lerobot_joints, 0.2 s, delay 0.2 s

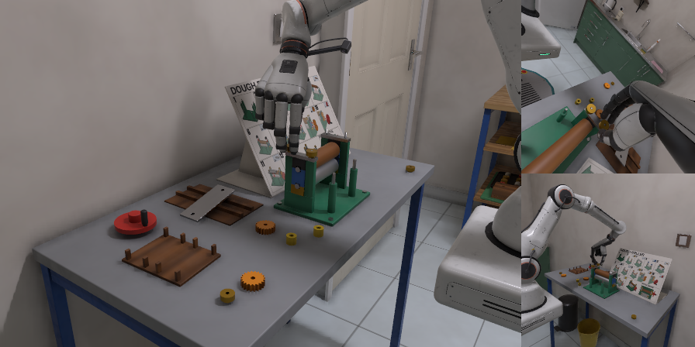R joints 9 24 90 1 103 -159, 568 36 170, 3 1 -100, -33 94 0, 22, tips 22 44 177, 34 88 178, 9 88 178, -14 57 94, -30 56 85. Torso joints 483. Base. Camera 51 881 496, 54 -76 -38, -81 -58 1
{"j1.pos": 8.6, "j2.pos": 23.7, "j3.pos": 89.9, "j4.pos": 0.7, "j5.pos": 103.0, "j6.pos": -159.2, "grip.pos": 16, "thumb_x.pos": 21.6, "thumb_y.pos": 44.5, "thumb_z.pos": 177.0, "index_x.pos": 33.9, "index_y.pos": 88.2, "index_z.pos": 178.2, "middle_x.pos": 8.9, "middle_y.pos": 88.3, "middle_z.pos": 178.0, "ring_x.pos": -14.0, "ring_y.pos": 57.1, "ring_z.pos": 93.6, "little_x.pos": -30.4, "little_y.pos": 55.7, "little_z.pos": 84.8, "t1.pos": 482.6, "forward.pos": 0.0, "left.pos": 0.0, "turn_left.pos": 0.0}

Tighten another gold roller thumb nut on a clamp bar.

{"j1.pos": 7.2, "j2.pos": 26.4, "j3.pos": 86.1, "j4.pos": -5.0, "j5.pos": 109.0, "j6.pos": -165.0, "grip.pos": 1, "thumb_x.pos": 23.2, "thumb_y.pos": 63.3, "thumb_z.pos": 171.3, "index_x.pos": 32.6, "index_y.pos": 78.6, "index_z.pos": 175.6, "middle_x.pos": 8.4, "middle_y.pos": 79.9, "middle_z.pos": 175.0, "ring_x.pos": -14.0, "ring_y.pos": 57.1, "ring_z.pos": 90.1, "little_x.pos": -29.4, "little_y.pos": 55.7, "little_z.pos": 81.8, "t1.pos": 482.6, "forward.pos": 0.0, "left.pos": 0.0, "turn_left.pos": 0.0}
